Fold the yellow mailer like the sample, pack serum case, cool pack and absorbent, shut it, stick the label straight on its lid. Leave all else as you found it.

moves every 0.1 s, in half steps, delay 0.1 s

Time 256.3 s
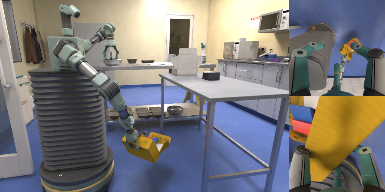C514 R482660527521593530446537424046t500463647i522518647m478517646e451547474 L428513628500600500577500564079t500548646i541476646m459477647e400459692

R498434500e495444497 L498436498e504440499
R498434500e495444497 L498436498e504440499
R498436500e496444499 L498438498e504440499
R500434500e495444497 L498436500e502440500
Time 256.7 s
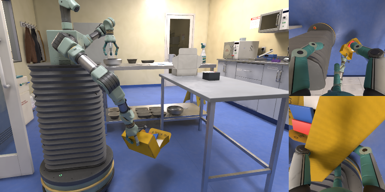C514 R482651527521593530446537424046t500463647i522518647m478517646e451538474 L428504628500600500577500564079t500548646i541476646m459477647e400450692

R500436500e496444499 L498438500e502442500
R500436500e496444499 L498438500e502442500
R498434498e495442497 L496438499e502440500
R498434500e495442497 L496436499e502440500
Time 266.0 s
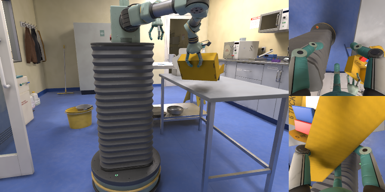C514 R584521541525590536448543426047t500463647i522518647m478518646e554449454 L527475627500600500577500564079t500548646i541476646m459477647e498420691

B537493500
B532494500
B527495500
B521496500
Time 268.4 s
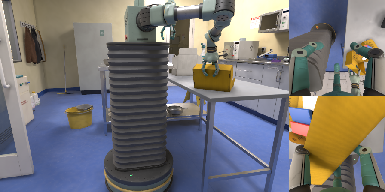C514 R610538546513597519444523420046t500463647i522516647m477516646e587454471 L549475627500600500577500564079t500548646i541476646m459477647e521420691

R523504535469500523500
R523504533469500525500
R520504529471500522500
R513504520
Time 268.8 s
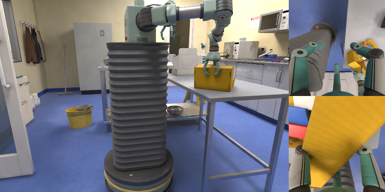C514 R613539551501600503443503418046t500463647i523516647m477516647e593451488 L549475627500600500577500564079t500548646i541476646m459477647e521420691

hold
R500504500495502505500
R497504496
hold
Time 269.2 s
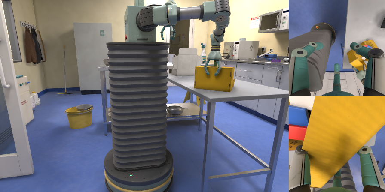C514 R615539554494600494443492418046t500463647i523516647m477516647e594451498 L549475627500600500577500564079t500548646i541476646m459477647e521420691

R497504496500500500500
hold
R496504499 B501499499
R490504503 B502498498
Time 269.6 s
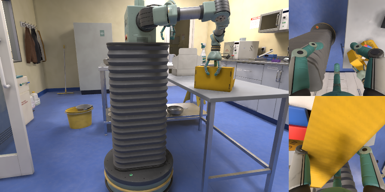C514 R615539554494600494443491418046t500463647i523516647m477516646e594451498 L549475627500600500577500564079t500548646i541476646m459477647e521420691

R487504510500498500500 B504496496
R482504517 B506494495
R479504523 B508492493
R476504528500498500500 B509491492
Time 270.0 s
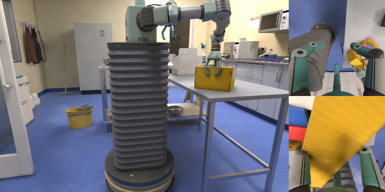C514 R615539554494600494443491418046t500463647i523516647m477516647e596451498 L551475625500600500577500563079t500548646i541476646m459477647e524420689

R472504532500496500500 B510490491
R465504539 B511489490
R462504544500494500500 B511488489
R462504544 B512488489
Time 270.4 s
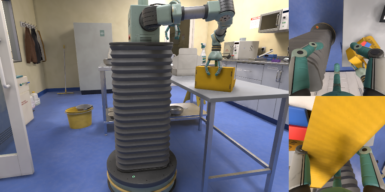C514 R616539553494600493443491418046t500463647i523516647m477516647e599451496 L558475620500600500579500561079t500548646i541476646m459477647e531420685

R462504544500494502500 B512488489
R464504544 B512488490
R464504544500496502500 B511489490
R466504541500496500500 B510490491
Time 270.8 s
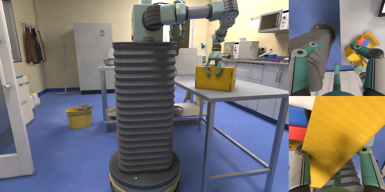C514 R616539553494600493443491418046t500463647i523516647m477516647e603451495 L565475614500600500581500559079t500548646i541476646m459477647e541420680

R467504537500496500500e501500548 B509491491
R470504533e500500544 B508491493
R474504526502498500500e501504534 B507493494
R479504519502498500500e502512526 B505495496
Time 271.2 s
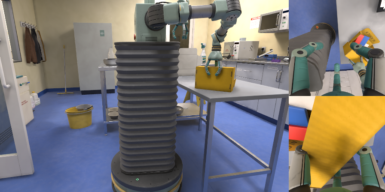C514 R616539553494600493443491419046t500463647i523516647m477516647e606450495 L571475609500600500582500557079t500548646i541476646m459477647e548420675

R484502513 B503497497
R487502508
hold
hold
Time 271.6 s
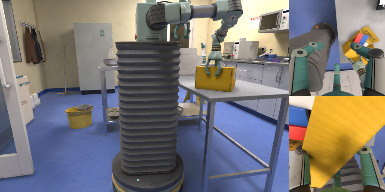C514 R616539554494600494443492419046t500463647i523516647m477516646e607450494 L573475607500600500583500556079t500548646i541476646m459477647e551420673

hold
hold
hold
R500496498504500497500 L523532493500498500500t500504500i503498500m496498500
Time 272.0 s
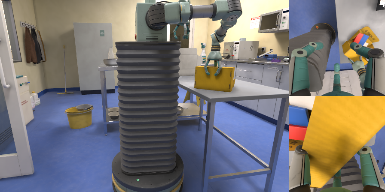C514 R615539554494600494443491419046t500463647i523516647m477516647e607451495 L572475607500600500583500556079t500548646i541476646m459477647e550420674

L547568491500494500500t500513500i511494500m489493500
L569600488500492500500t500520500i518490500m482489500
L579612488500490500500t500524500i522488500m478487500
L581616486500490500500t500526498i522487498m477487498
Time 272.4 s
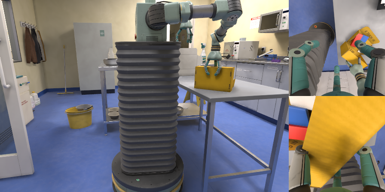C514 R616539554495600495442493419046t500463647i523516647m477516647e607451494 L579485606500600500581500559109t500563647i554469647m446469647e555424673

L579616488500490498500t500526493i523487492m477487492
R497498496 L579616486500490498500t500519493i517490492m483490492
L579616488500490498500e555562474
L579614486500490498500
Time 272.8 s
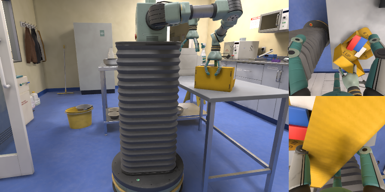C514 R616539554495600495443493418046t500463647i523516647m477516647e607450494 L592503605500600500578500563142t500592641i579454641m421454641e564434670

L579614486502490498500t500503498
L577612487502490498500t500501499
L575610487502490498500t500500499
L573608489500490500500t500499500
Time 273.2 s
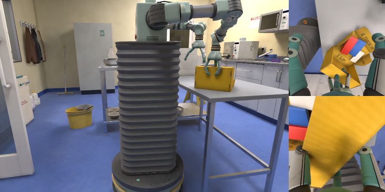C514 R616539554495600495443493418046t500463647i523516647m477516647e607450494 L604521603500600500574500567142t500596639i582453639m418453639e573443664

L569600490500490500500
L551574492
L529542494500496498500
hold
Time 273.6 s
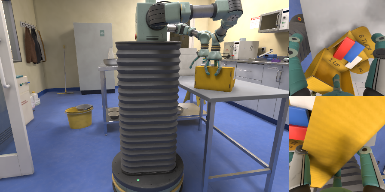C514 R616539554495600495443493418046t500463647i523516647m477516647e607450494 L615535602499600500571501570142t500595638i582453639m418453639e579454659

hold
hold
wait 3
L497496496
hold
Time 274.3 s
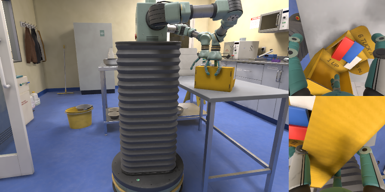C514 R616539554495600495443493418046t500463647i523516647m477516647e607450494 L615537602500600500571500571142t500595638i582453639m418453639e580455658

hold
L504524489
L510550484500498500500
L507572477500496500500
L500576472
L491570467
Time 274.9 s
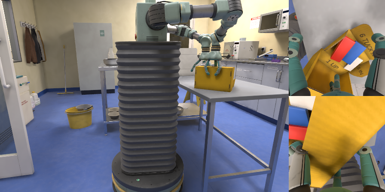C514 R616539554495600495443493418046t500463647i523516647m477516647e607450494 L617542600500600500570500571142t500595638i582453639m418453639e581459656

L483564464
L481558470
L485554478
L490552487
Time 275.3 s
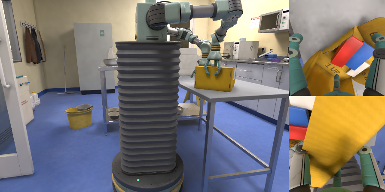C514 R616539554495600495443493418046t500463647i523516647m477516647e607450494 L615553595500600500569500572142t500595638i582453639m418453639e583467652

L493550491e506530483
L495536495e506522485
hold
hold
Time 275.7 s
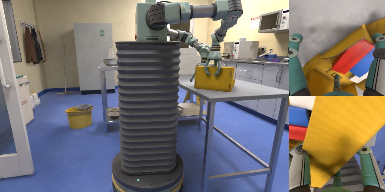C514 R616539554495600495443493418046t500463647i523516647m477516647e607450494 L614561594500600500569500572142t500595638i582453639m418453639e584472649

L498500498
hold
hold
Lt500491506i493504505m509505506
Lt500487508i490506508m512507508
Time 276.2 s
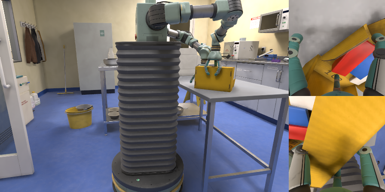C514 R616539554495600495443493418046t500463647i523516647m477516647e607450494 L614562593500600500569500572142t500595639i582453639m418453639e584472649

Lt500488507i490506507m512507507
Lt500499500i489506504m511506503
Lt500502498i497502501m502502501
Lt500496501i493504503m506505503
